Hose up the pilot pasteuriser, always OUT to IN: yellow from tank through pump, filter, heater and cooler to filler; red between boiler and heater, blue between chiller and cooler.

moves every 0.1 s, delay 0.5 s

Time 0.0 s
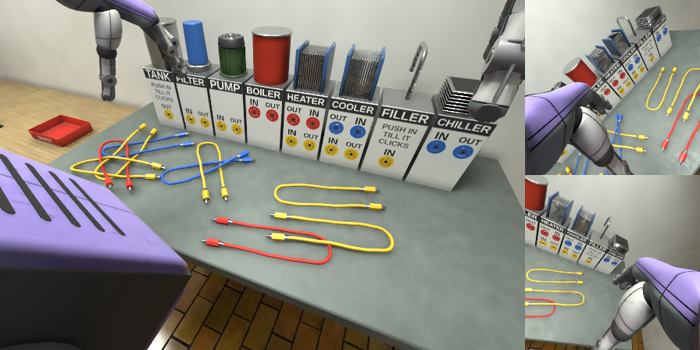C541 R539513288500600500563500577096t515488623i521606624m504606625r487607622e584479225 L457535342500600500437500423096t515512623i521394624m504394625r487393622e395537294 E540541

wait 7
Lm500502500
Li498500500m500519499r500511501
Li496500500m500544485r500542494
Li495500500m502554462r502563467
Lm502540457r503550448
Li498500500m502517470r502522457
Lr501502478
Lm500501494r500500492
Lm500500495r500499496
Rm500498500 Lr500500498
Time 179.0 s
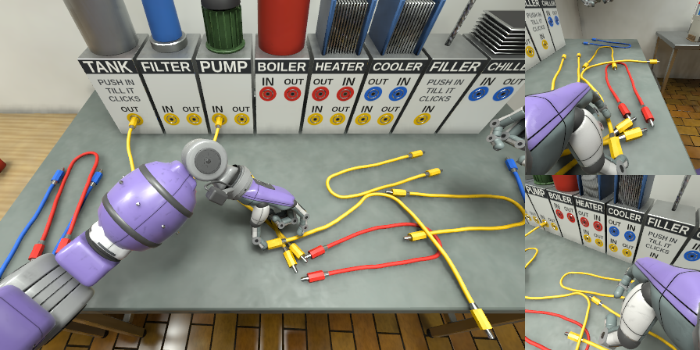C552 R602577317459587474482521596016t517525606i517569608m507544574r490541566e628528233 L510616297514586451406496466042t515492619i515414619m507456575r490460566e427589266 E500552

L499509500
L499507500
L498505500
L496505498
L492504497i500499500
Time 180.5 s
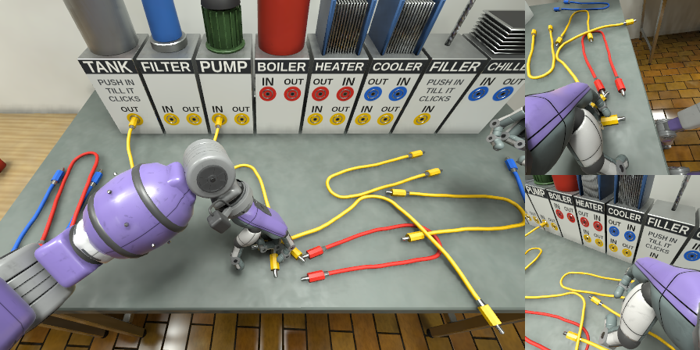C552 R602577317459587474482521596016t517525606i517569608m507544574r490541566e628528233 L499618287486589457407473475043t515492619i516412619m507456575r490460566e421585266 E500552

Li500499499
hold
L496499500t500498496i500502495
L478492497t501492488i501508488
L465487495500500499500t502489489i502512490
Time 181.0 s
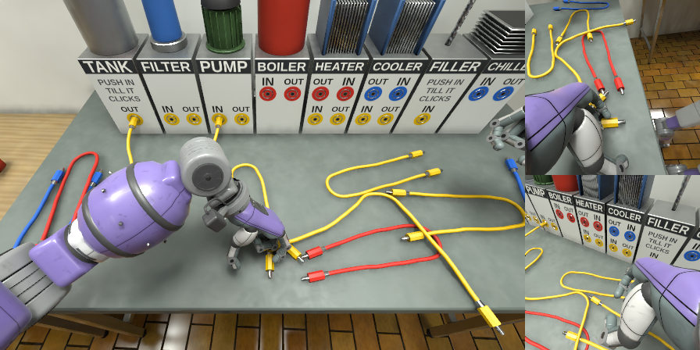C552 R602577317459587474482521596016t517525606i517569608m507544574r490541566e628528233 L499616287485589457407472475042t515492619i515415620m507456575r490460566e421585267 E500552

L480492501498502495500t502490493i502511494
L504501510496504492500t501491498i501509499
L516505514496504491500t500496498i500503498m500500499r500500499
L517505515496504490500t501488496i502510495m500500497r500500497
L515505514496504490500t500501500i500501500m499500500r500499500
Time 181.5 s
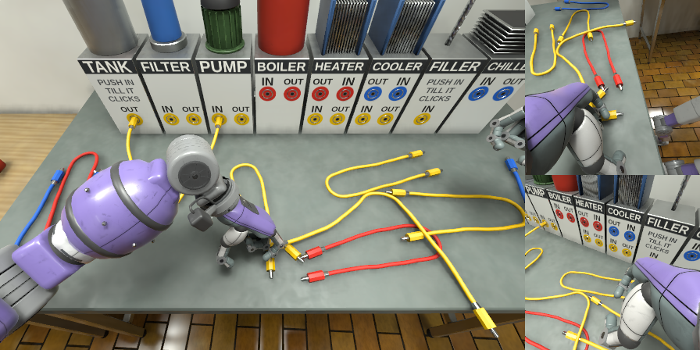C552 R602577317459587474482521596016t517525606i517569608m507544574r490541566e628528233 L490613286486589457407473475030t516484609i516423609m507456575r490460566e414583264 E500552

L515505514496504490500t500501501m500500501r500500501
L516505514496504490500t500498500i500504500m500500501r500500501
L514505512497504490500t501486495i502514494m500500497r500500497
L508503507t500501500i500498501m500500501r500500501
Lm500500501r500500501
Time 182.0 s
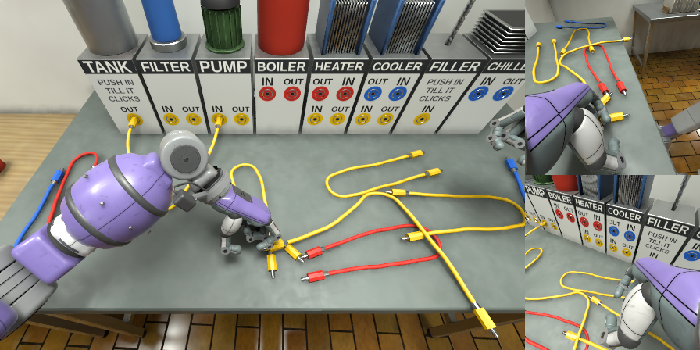C552 R602577317459587474482521596016t517525606i517569608m507544574r490541566e628528233 L496615292497587451402488483011t517472605i518435605m506456573r490460565e419584266 E500552

L500500500500500500500m500500502
Lt500503501
hold
L501500498501500500500t500497500i500504500
L506502493503499501500t500495500i500505500
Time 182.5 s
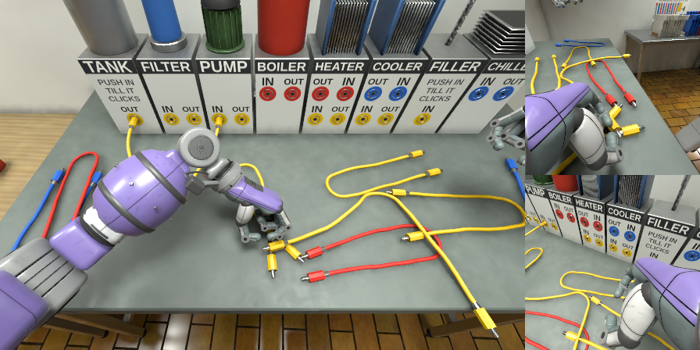C552 R602577317459587474482521596016t517525606i517569608m507544574r490541566e628528233 L502616297506585448401500489011t517472605i518434607m506456574r490460566e426586269 E500552

L510503489505498501500i500505500
L513503486507497501500i501505500
L513503486507497501500i501505500
L513504486507497501500t501498500i501505500
L512505488506497500500t500497500i500505500
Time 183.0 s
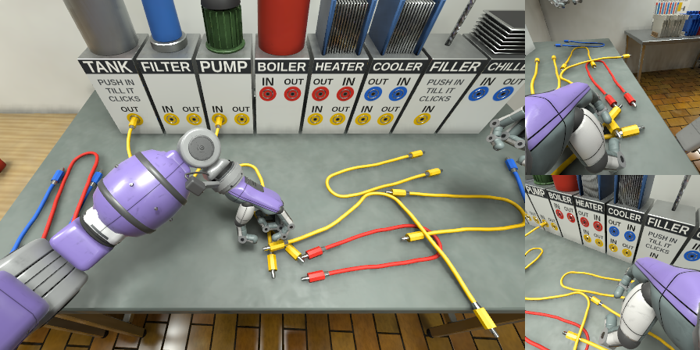C552 R602577317459587474482521596016t517525606i517569608m507544574r490541566e628528233 L503617296506586449401500488012t517472606i517435608m506456574r490460566e426586268 E500552

L507507493504499500500t500496500i500505500
L502510498t500496500i500505500
L500508499500500500500t500497500i501505500
L500506500t500497500i501504499
Lt500497500
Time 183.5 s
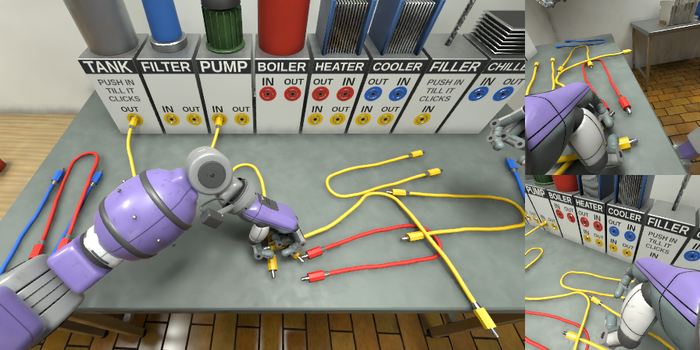C552 R602577317459587474482521596016t517525606i517569608m507544574r490541566e628528233 L510619289507592460401500483004t518468606i519442608m506456574r490460566e425590263 E500552

L499504499t500497500
Lt500496500i500501500
Lt500496500
Lt500500499
L500500500500500500500t500498498i500503498m500500498r500500501
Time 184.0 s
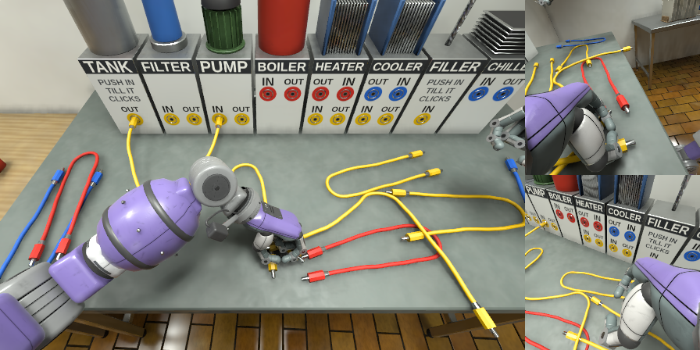C552 R602577317459587474482521596016t517525606i517569608m507544574r490541566e628528233 L511622289507592462401500483000t518463606i520448608m506457574r490460564e425590262 E500552

Lm500500497r500500498
Lm500500497
Lm500500497r500500497
Lm500500497r500499498
Lt500499500i500501500m500500498
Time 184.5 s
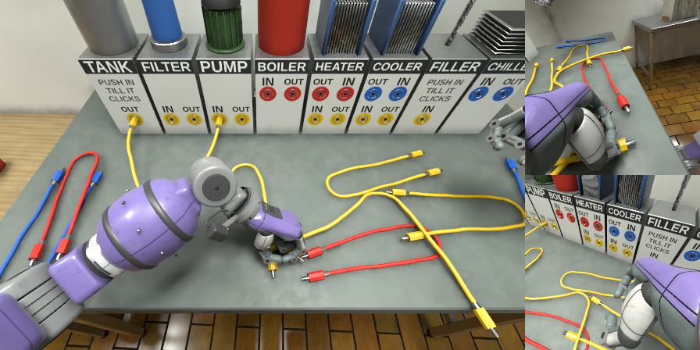C552 R602577317459587474482521596016t517525606i517569608m507544574r490541566e628528233 L511622289507593463401501483000t517461606i519449608m506457574r490460565e425590262 E500552

L499502499499500500500t499507502i499491501m500500501r500500501
L499503498t499518502i497479501m500500502r500501504
L499503499499500501500t499522501i497475500m500499503r500500502
Lt498521501i497478499m500500502r500500503
Lt497517500i498486498m500500503r500500503
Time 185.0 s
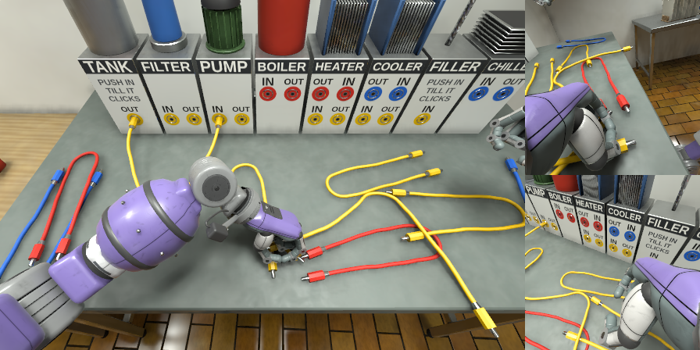C552 R602577317459587474482521596016t517525606i517569608m507544574r490541566e628528233 L511622289507592463401501483000t517461606i519449607m507456569r490459561e425590262 E500552

Lt497513500i499491499
Lt497509499i499494500r500500503
hold
Lt498503498i500498501
Lt498501498i500500501
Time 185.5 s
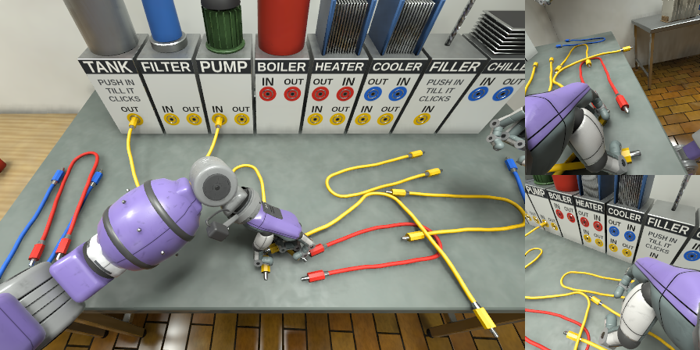C552 R602577317459587474482521596016t517525606i517569608m507544574r490541566e628528233 L511622289507592462401500483029t517482607i516421607m507456573r490460565e425590262 E500552

Lt498500497
Lt498499497i499501501
Li499502501r499500500
Lt499500497
Li500501501
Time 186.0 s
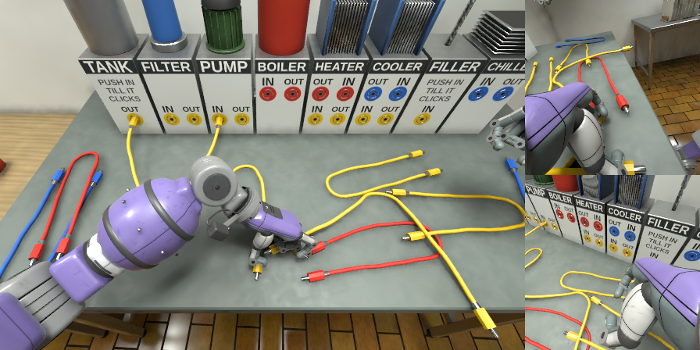C552 R602577317459587474482521596016t517525606i517569608m507544574r490541566e628528233 L511622289506592462401500483037t516489608i516418607m507456574r490460567e425590262 E500552

L499504499t500500498i500501501r501500500
Lr501500499
hold
hold
hold
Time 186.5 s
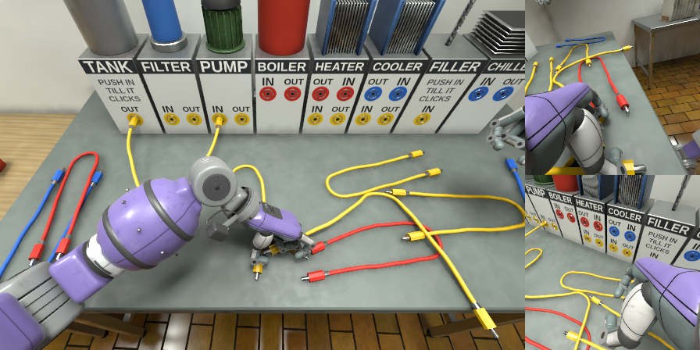C552 R602577317459587474482521596016t517525606i517569608m507544574r490541566e628528233 L511622289506592462401500483031t515485607i516421608m507456574r489460567e425590262 E500552

L500504500
Li500500499
L499503499
L499500499
L499495499t500503498i499499500
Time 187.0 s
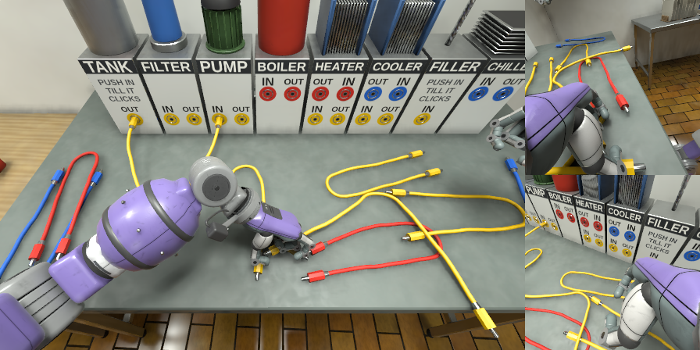C552 R602577317459587474482521596016t517525606i517569608m507544574r490541566e628528233 L511622289506592462401500483030t515484607i516422608m507456574r490460566e425590262 E500552

L500491500r500501501
Lt501501500r500500501
L500498500
Li500501500
hold
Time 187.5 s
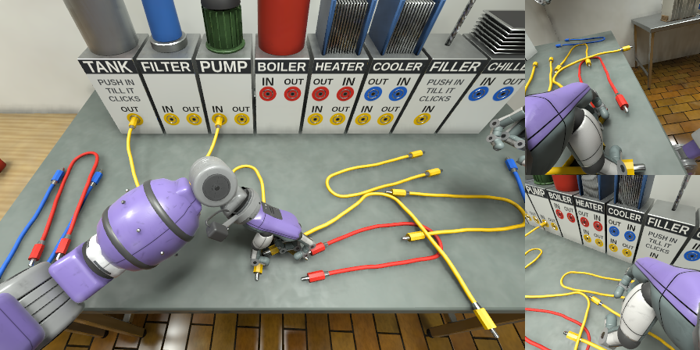C552 R602577317459587474482521596016t517525606i517569608m507544574r490541566e628528233 L510621289506592462401499483030t515484607i516422607m507456574r490460566e425590262 E500552

L500499500t500496499i500504500r500500499
L500497500t500495499i500505500
L498496502499502500500i501505500
L494497508496506500500t501496500i501505500
L491497513494509499500i501505500
L489497515493510499500
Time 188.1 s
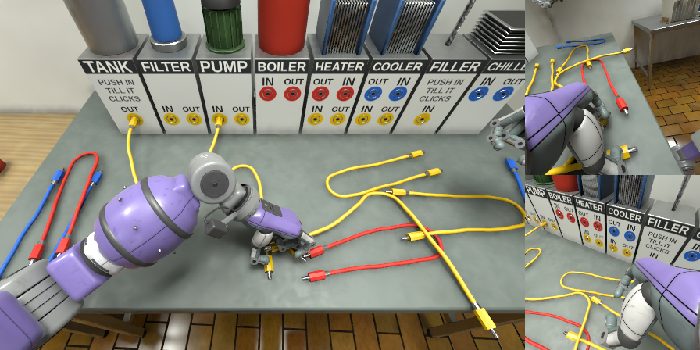C552 R602576317459587474482521596016t517525606i517569608m507544574r490541566e628528233 L510619289506592461401500483029t516484607i516423607m507456574r490460566e425590263 E500552

L488497514493511500500t500498500
L489497514493511500500i499500500
L491498512494509500500t500498499i500504499
L496499506497505500500t500501500i500500501
Lt500498500i500502500
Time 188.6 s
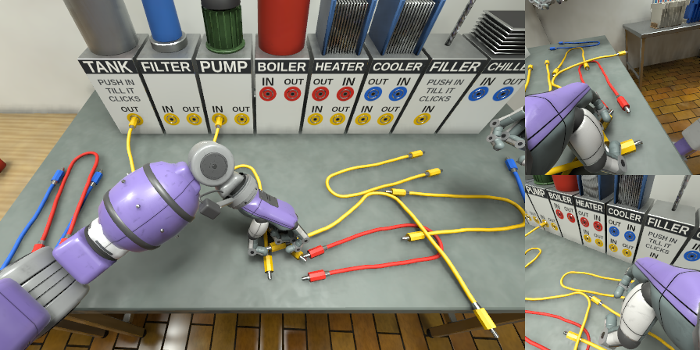C552 R602577317459587474482521596016t517525606i517569608m507544574r490541566e628528233 L507617293502589454400500494019t517478606i517431607m507456574r490460566e427587268 E500552

L500500500t500499501i500498501
hold
L500501497502499499500t501497500i500501500
L499504490507498496500t500497499i500504499
L498507484511497493500t500499500i500501500
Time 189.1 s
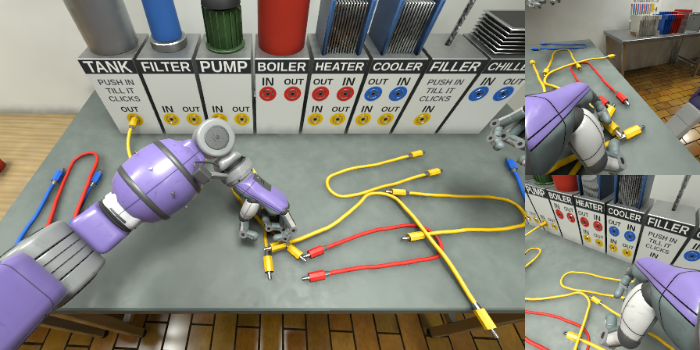C552 R602577317459587474482521596016t517525606i517569608m507544574r490541566e628528233 L503616297496585447400500507016t517475606i517433608m507456574r490460566e431584274 E500552

L498508481513496492500t500497499i500503499
L499508483511497494500t501500500i500499500
L500510491506499497500
L500512498t500501501
L500511500
L500507500
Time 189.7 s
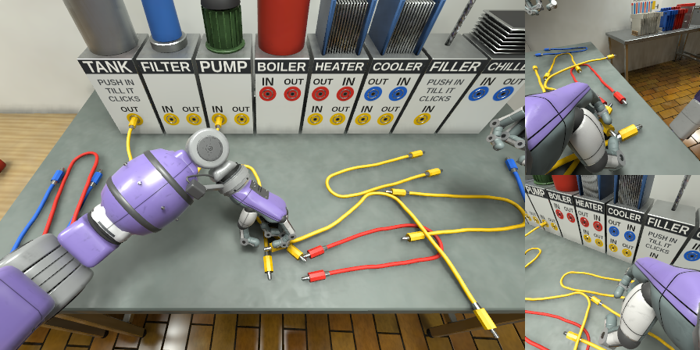C552 R602577317459587474482521596016t517525606i517569608m507544574r490541566e628528233 L503618293504590458400506504012t517472606i517434608m507456574r490460566e423587265 E500552

L498505500
L496505499499502500500m499500501
L494505499499503500500r500500501
L491505500499504501500i500501500
L488505500499505502500m500501502
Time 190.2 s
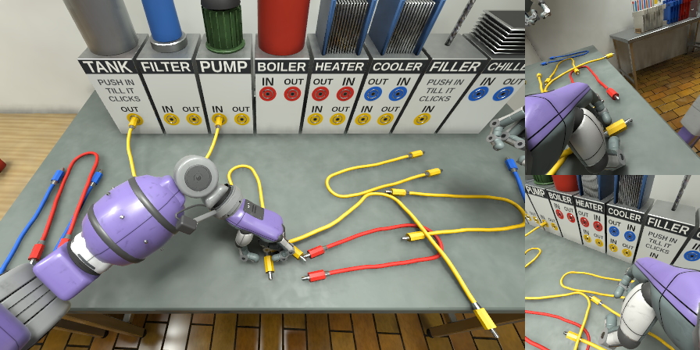C552 R602577317459587474482521596016t517525606i517569608m507544574r490541566e628528233 L503623290509593465401510503012t518472607i517434607m507456573r490460566e421589261 E500552

L487504499499506501500
L487504499499505501500i500503500r499500500
L488505500499503503500
L493505500498501506500
L497506500498501508500i500504500m501499500
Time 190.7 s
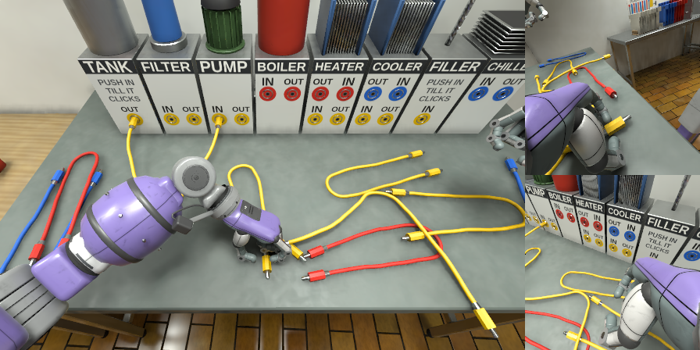C552 R602577317459587474482521596016t517525606i517569608m507544574r490541566e628528233 L500624290508593465401511508013t517472607i517432608m506456574r490460566e420588261 E500552

L499507499497501509500
L500508499497500508500m501499500
Lr501499500
L498509498i500503499
hold
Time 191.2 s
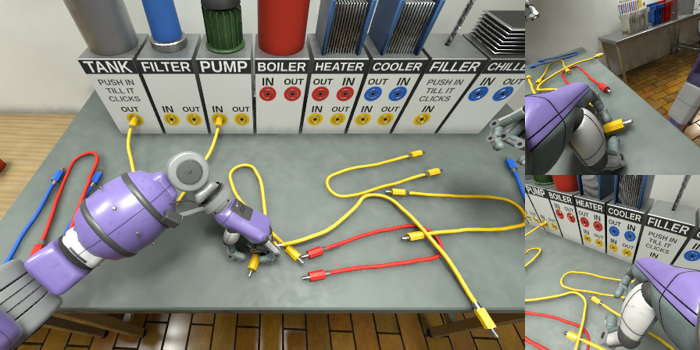C552 R602577317459587474482521596016t517525606i517569608m507544574r490541566e628528233 L496624290503593464401508513012t517472607i517433608m506457575r489460566e420587263 E500552

Lm500500501
hold
L498506499m499500501
L498501498
L498492498r499499501
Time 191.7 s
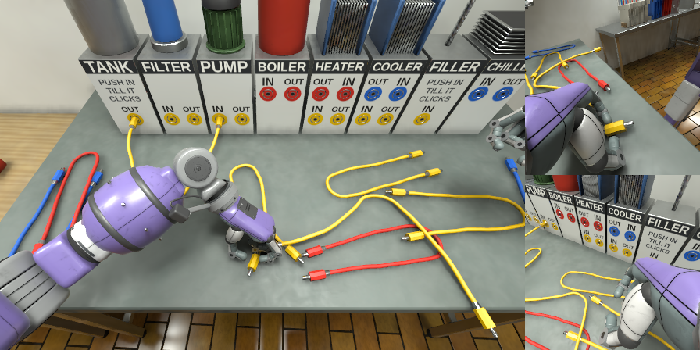C552 R602577317459587474482521596016t517525606i517569608m507544574r490541566e628528233 L496624290498593463401503513012t517472607i517434608m507457574r490460565e421587265 E500552

L498480499i500502498
L500476500
L500486500i500499500r500501500
hold
Li500499501
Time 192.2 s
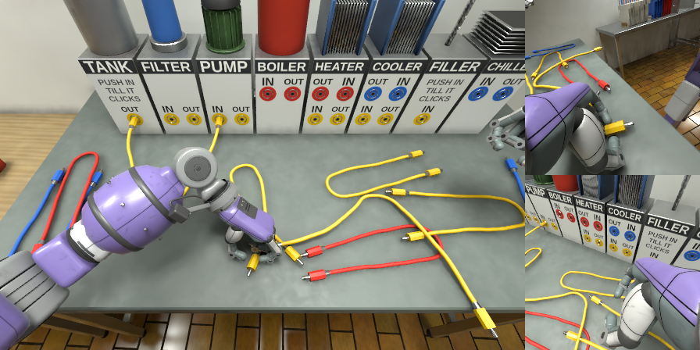C552 R602577317459587474482521596016t517525606i517569608m507544574r490541566e628528233 L496623290497593463401502513012t517472607i517434608m506457575r490460566e420586265 E500552

hold
L501499499500500501500t499505500i499495500m500500499
L501499499500498504500t499510500i498489500
L501498499500497506500t498514505i498485505
L501498499501497506500t497516512i498485512
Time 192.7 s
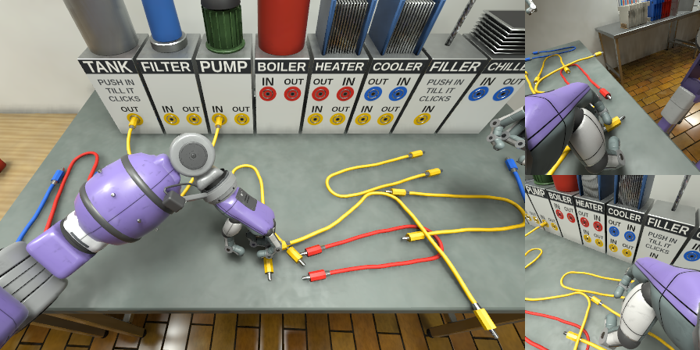C552 R602576317459587474482521596016t517525606i517569608m507544574r490541566e628528233 L496616290495592462401500513012t517472607i518434608m506457575r490460566e420584267 E500552

L502498499501497506500t498511510i499490510
L502498499501496506500t498506506
L501498498501496506500
L501498498501497506500t501500500
L501498499501497506500
L501498499501496506500
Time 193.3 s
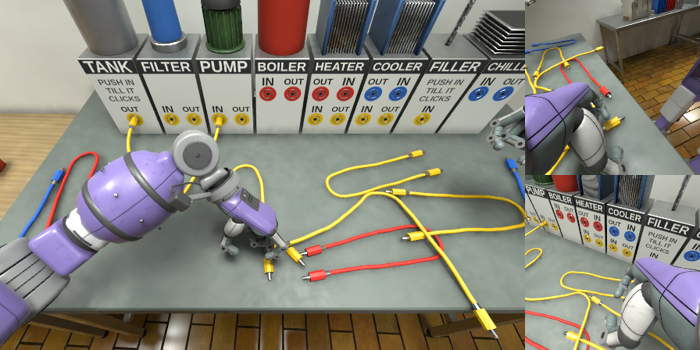C552 R602577317459587474482521596016t517525606i517569608m507544574r490541566e628528233 L496615289489592462401492509038t515489616i515416617m506457574r490460566e421584269 E500552

L501498499500496506500
L501498499500497506500
L502501499501497505500
L501506499
L500510499500500501500
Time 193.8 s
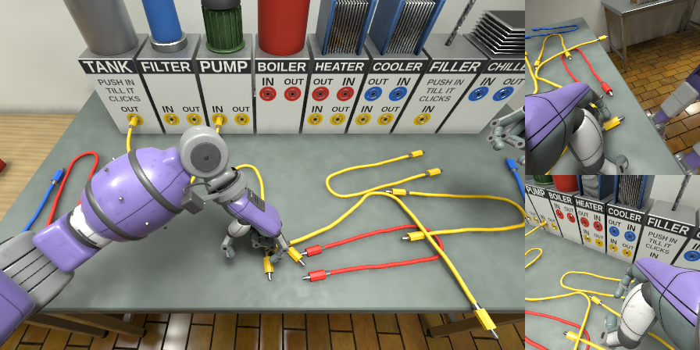C552 R602577317459587474482521596016t517525606i517569608m507544574r490541566e628528233 L496614289481591462402480502042t515492618i515414619m506457574r490460566e422583271 E500552

L499509500
L499506500
L497504500
L494504500
L489503499
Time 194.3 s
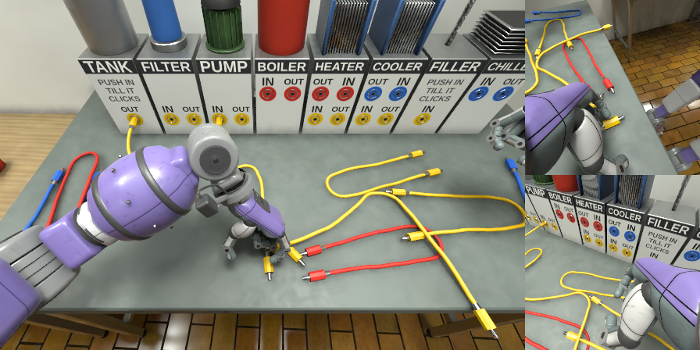C552 R602577317459587474482521596016t517525606i517569608m507544574r490541566e628528233 L497615288475589462404472497042t515492618i515414619m506457574r490460566e424583271 E500552

L486502499
L483502500
L483502500
L484502500
L488500501
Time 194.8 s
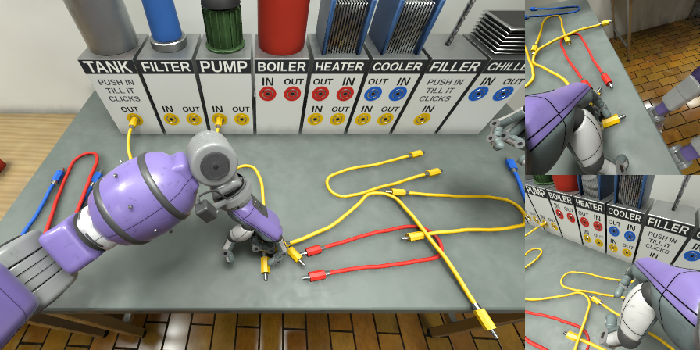C552 R602577317459587474482521596016t517525606i517569608m507544574r490541566e628528233 L495618288475589462404473498042t515492618i515413619m506457574r490460566e422583270 E500552

L495497500
L500496500i499501500
L502497500
hold
Li501500500
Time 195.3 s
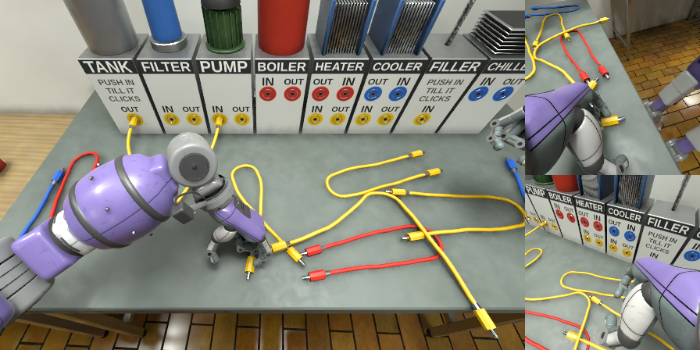C552 R602577317459587474482521596016t517525606i517569608m507544574r490541566e628528233 L487618288476589462404473498043t515492618i515413619m506457574r490460566e416582267 E500552

hold
L490496501t500496494i501505493
L469489503t501490488i501510488
L465488505498501498500t501489489i501511490
L488495507496503495500t501490494i501510495
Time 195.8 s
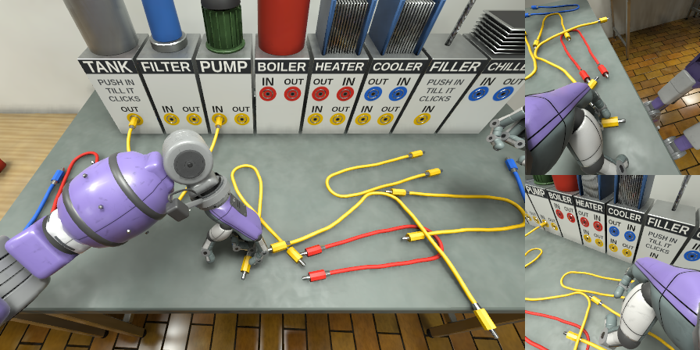C552 R602577317459587474482521596016t517525606i517569608m507544574r490541566e628528233 L487616288475589462404472498042t515492618i515414619m506457574r490460566e416581268 E500552

L511503509494504492500i500503499
L520505510493505491500t501495499i501505498m500500499r500500499
L520505510494505491500t500503500i500501500m500500501r501500500
L519505509494504492500t501500500i500503501m500500501
L519505509494504492500t500499500
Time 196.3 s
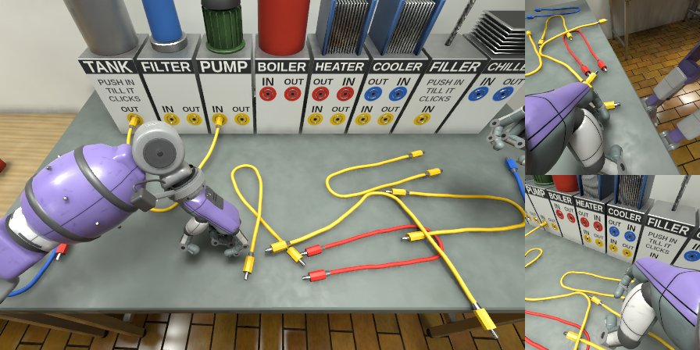C552 R602576317459587474482520596016t517525606i517569608m507544574r490541566e628528233 L478613290478589460403476500024t516480607i516427608m506457574r490460566e410578266 E500552

L520505510494505491500t500496500
L516504508495504492500t500492498i501509497m500500498r499500499
L508502504t500499500i500500499m501500500r499500500
Li500498500
Lm500500501
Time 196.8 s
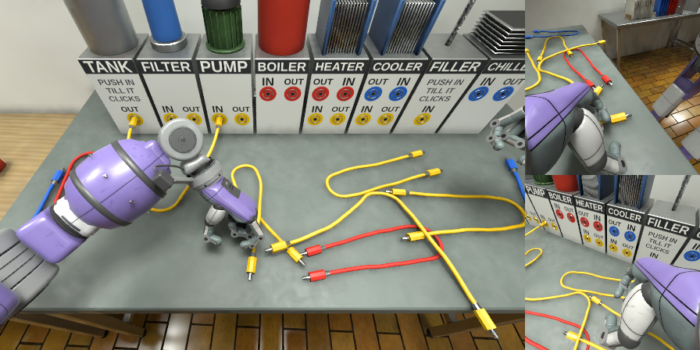C552 R602577317459587474482521596016t517525606i517569608m507544574r490541566e628528233 L488615295488586451401493510019t517477606i517431608m506457574r491460566e420581271 E500552

hold
L502503497502501500500
L505507491505503499500
L507510485508505498500
L507511483509505498500
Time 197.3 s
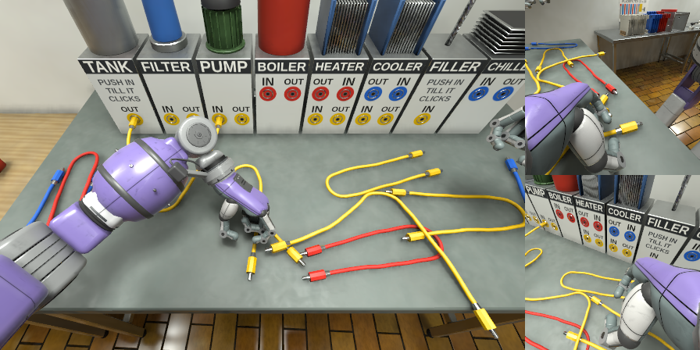C552 R602577317459587474482521596016t517525606i517569608m507544574r490541566e628528233 L493616297493585448401500514016t517475606i517432607m507457574r490460566e425582273 E500552

L506512486508504499500
L503512492
L500511496501501500500
L499509498
L500506498m500499500
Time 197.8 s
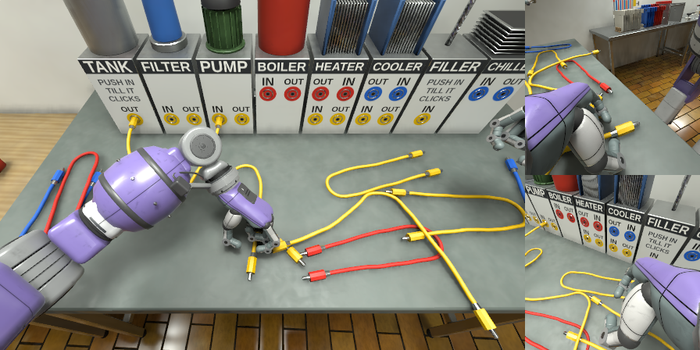C552 R602577317459587474482521596016t517525606i517569608m507544574r490541566e628528233 L495620292491590457402500520016t517475606i517431607m506457574r490460566e424585270 E500552

L500503499
Lm500499501
hold
Lm500500502
Lt501495500i500505500
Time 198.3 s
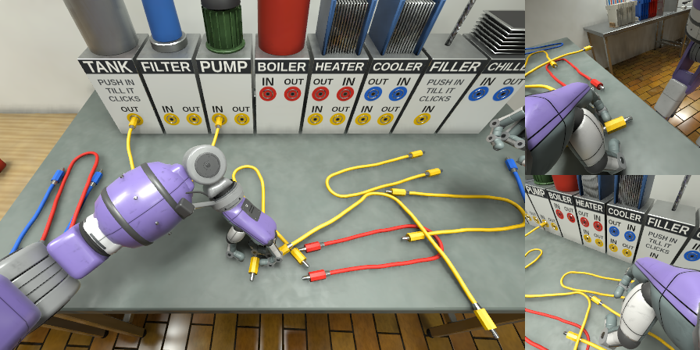C552 R602577317459587474482521596016t517525606i517569608m507544574r490541566e628528233 L496625289491592461402500522016t517475606i517431607m506457573r490460566e424586267 E500552

Lm500500501
Li500500501
Lt500498500i500498500
hold
Lt500498500
Lt500498500
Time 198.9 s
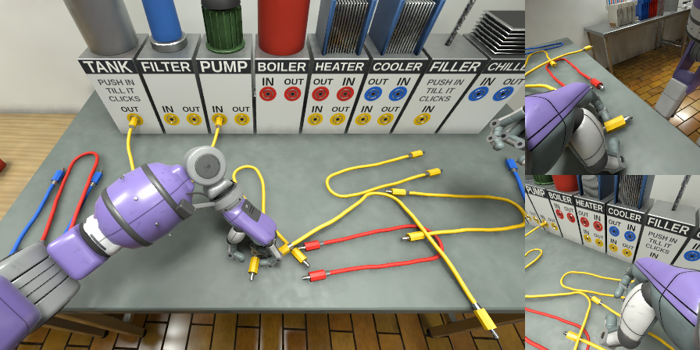C552 R602577317459587474482521596016t517525606i517569608m507544574r490541566e628528233 L496625289491592461402500522012t517472606i517434608m506457573r490460566e424586267 E500552

Lt500497500
hold
hold
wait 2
Lt500502499i500502499
Lt501494496i502510496m500500499r500500498
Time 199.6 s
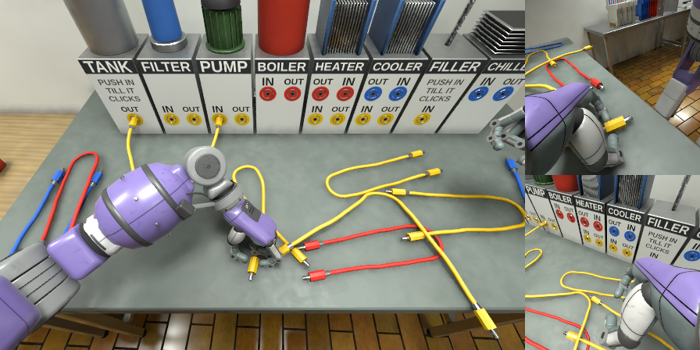C552 R602577317459587474482521596016t517525606i517569608m507544574r490541566e628528233 L496625289491592461402500522008t517467606i517432608m506457573r490460566e424586267 E500552

Lt502484491i503518491m500500497r500500497
Lt503476486i505523486m500500497
Li504521487m500500497r500500497
Lt503478486m500500497r500500497
Lm500500497
Li504522487m500500497r500499497
Lm500500497
hold
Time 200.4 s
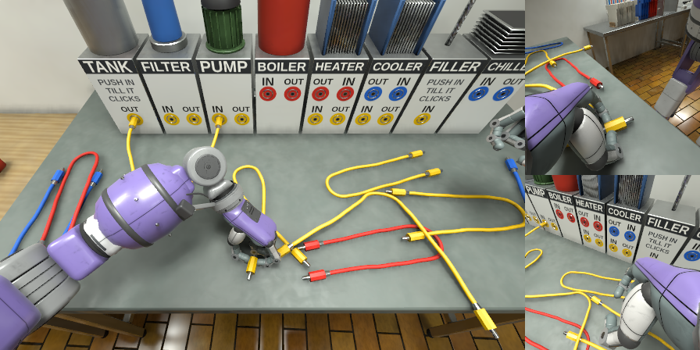C552 R602577317459587474482521596016t517525606i517569608m507544574r490541566e628528233 L496626289491591461402500522001t518463605i518438605m506457570r490460563e424586267 E500552

Lt504479485i505522486m500499498r500499497
hold
Lt501488493i502512494r500500499
Lt499500500i500501500m500501501r500501502
Lt499501500i500499500
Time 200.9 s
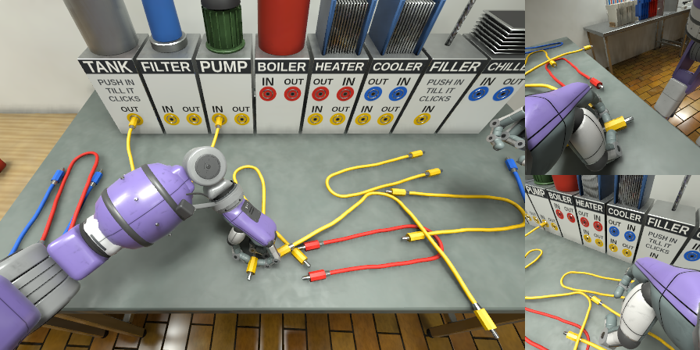C552 R602577317459587474482521596016t517525606i517569608m507544574r490541566e628528233 L496625289491591461402500522000t518462605i518437606m506457565r490459559e424586267 E500552

Lt500501500i500499500
Lt500502501i500499499
Lt500503500i500498499
Lt499509501i499495500m500499504r500500503
Lt499509501i499494501m500500506r500501505
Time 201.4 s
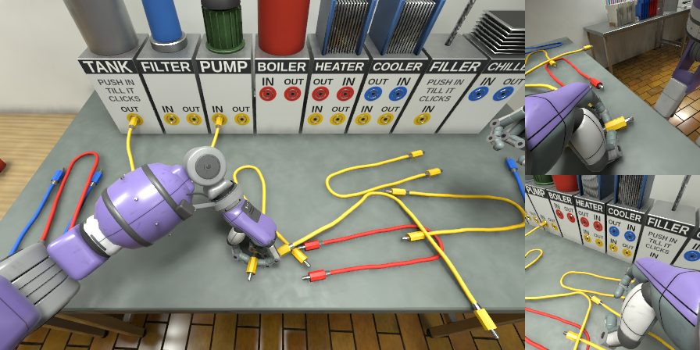C552 R602577317459587474482521596016t517525606i517569608m507544574r490541566e628528233 L496625289491591461402500522002t518464605i518436607m506456564r490459558e424586267 E500552

Li499495501r500501505
Li499497501m500500505r500500505
Lt500502500m500499506r500500504
L500500500i500499501m500499507r500499504
Lt499500500i500501500m500499503r500500501
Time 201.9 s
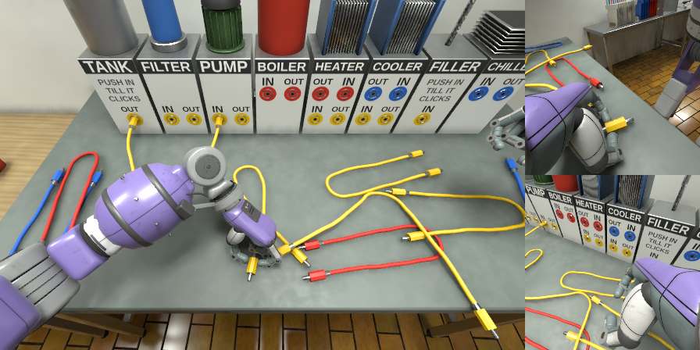C552 R602577317459587474482521596016t517525606i517569608m507544574r490541566e628528233 L496626289491591461402500522011t517470606i517432606m506457567r490459560e424586267 E500552

Lt500494498i501506498m500499499r500500498
Lt501488496i502511495m500500497r500500497
L500500500t502484494i503515493m500500497r500500497
L500495500t502489496i502510496m500500497r500500497
L500489500t499510503i498494504m500500502r500500503
